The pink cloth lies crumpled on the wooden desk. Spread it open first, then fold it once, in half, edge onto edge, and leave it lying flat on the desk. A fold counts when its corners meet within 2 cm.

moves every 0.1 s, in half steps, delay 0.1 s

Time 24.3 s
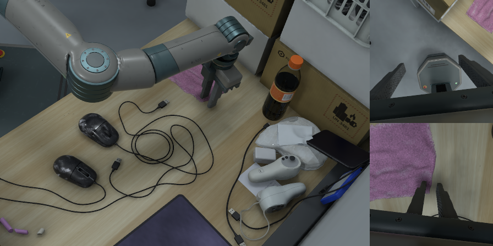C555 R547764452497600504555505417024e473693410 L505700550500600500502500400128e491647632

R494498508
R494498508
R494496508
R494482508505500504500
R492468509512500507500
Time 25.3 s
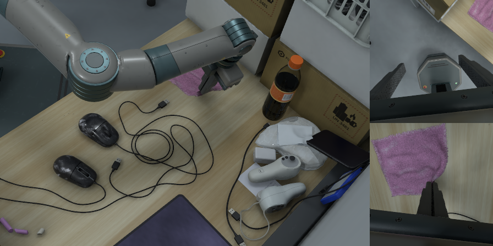C555 R543758459487597521554525419002e473693411 L506700550500600500502500400128e491647632

R475516536486500491500
R481512526488500493500
hold
hold
R497500503498500499500
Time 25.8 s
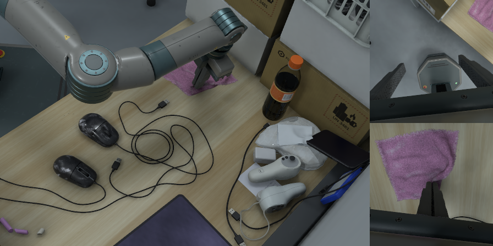C555 R539760464490598515554518418002e472694410 L505700550500600500502500400128e491647632

hold
hold
R508502484491500492500
R521506465482500487500
R531508450477500484500
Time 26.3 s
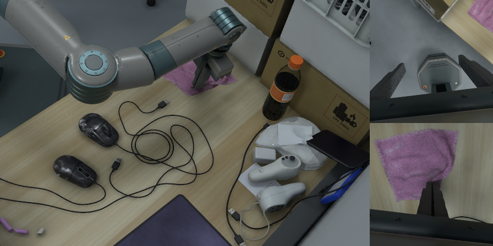C555 R540761463492599513555515418002e472694410 L505700550500600500502500400128e491647632

R533508447477500486500
R533508444482500487500
R531506447485500490500
R522506461486500491500
R512504479486500491500
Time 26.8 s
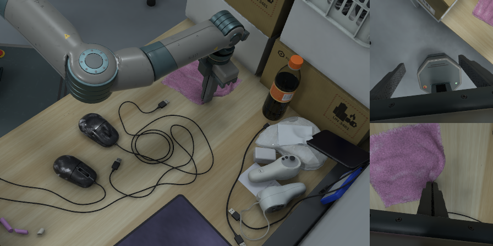C555 R546763453500600500555500417002e472693410 L505700550500600500502500400128e491647632

R504504493
R500504497493500496511
R502504494500500500500
R505504491503500503513
R507504488505500504500e508494506
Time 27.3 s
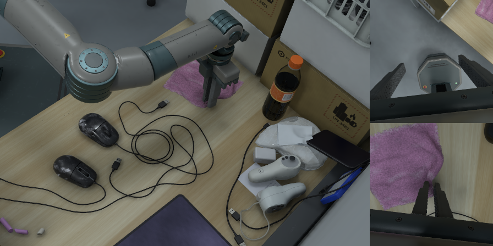C555 R548763450503600496555495417025e472693410 L505700550500600500502500400128e491647632

R505504488505500504511e508496506
R507504485
R506504487502500501511
R507504485
R506504487
